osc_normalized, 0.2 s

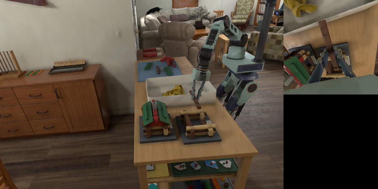R 520 495 137, 20 9 -98, -98 2 -20, 23. Base. Camera 847 1522 764, 2 -87 -49, -100 3 -9

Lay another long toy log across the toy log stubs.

[-0.081, 0.259, -0.042, 0.002, 0.001, 0.015, 1.00, 0.000, 0.000, 0.000]
